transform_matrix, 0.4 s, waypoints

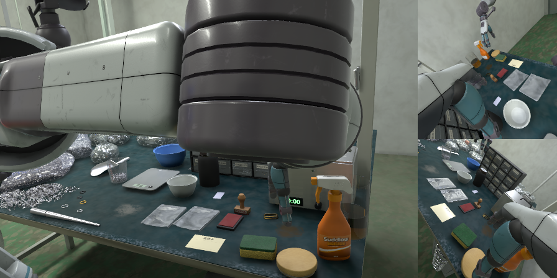R 593 -165 906, -1 2 -100, 33 94 2, 116, tips 22 -10 153, 30 126 155, 6 126 154. L 495 420 1019, -1 0 -100, -43 91 0, 119, tips 21 14 152, 30 -128 154, 6 -130 154. Camera 210 -842 1293, 29 92 -27, 95 -32 -7
right matrix: -0.943 0.333 -0.005 0.593 0.333 0.943 0.024 -0.165 0.013 0.020 -1.000 0.906; gripper: 0.116; thumb: 0.022 -0.010 0.153; index: 0.030 0.126 0.155; middle: 0.006 0.126 0.154
left matrix: -0.905 -0.425 -0.009 0.495 -0.425 0.905 0.000 0.420 0.008 0.004 -1.000 1.019; gripper: 0.119; thumb: 0.021 0.014 0.152; index: 0.030 -0.128 0.154; middle: 0.006 -0.130 0.154

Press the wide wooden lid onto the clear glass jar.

right matrix: -0.951 0.309 0.008 0.617 0.309 0.951 0.000 -0.177 -0.008 0.003 -1.000 0.857; thumb: 0.021 -0.010 0.153
left index: 0.030 -0.130 0.154; middle: 0.006 -0.130 0.155
